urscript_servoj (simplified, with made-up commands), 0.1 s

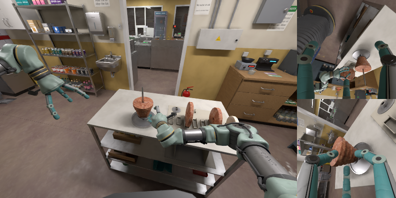R joints 68 30 -95 114 20 -94 -56, 621 -71 182, 95 11 -30, -30 2 -95, 47, tips 0 -31 147, 27 16 147, -27 16 147. L joints 109 53 -98 70 -99 115 22, 545 351 332, -1 -38 -93, 76 59 -25, 142, tips 0 82 147, 71 -41 147, -71 -41 147. Torso joints 437. Base. Camera 115 -3 650, 82 -4 -57, -5 -100 0
right: servoj([1.1884, 0.5177, -1.6513, 1.9886, 0.3563, -1.6324, -0.9746])
right: rq_move(171)
right: set_thumb([0.000, -0.031, 0.147])
right: set_index([0.027, 0.016, 0.147])
right: set_middle([-0.027, 0.016, 0.147])
left: servoj([1.9088, 0.9234, -1.7153, 1.2241, -1.7214, 2.0092, 0.3784])
left: rq_move(0)
left: set_thumb([0.000, 0.082, 0.147])
left: set_index([0.071, -0.041, 0.147])
left: set_middle([-0.071, -0.041, 0.147])
set_torso([0.437])
set_base([0.000, 0.000, 0.0000])

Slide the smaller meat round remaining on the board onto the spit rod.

right: servoj([1.1184, 0.6091, -1.5486, 2.0603, 0.4099, -1.7227, -0.8159])
right: rq_move(172)
right: set_index([0.028, 0.016, 0.147])
left: servoj([1.9094, 0.9229, -1.7164, 1.2205, -1.7216, 2.0108, 0.3747])
set_base([0.000, 0.000, 0.0002])
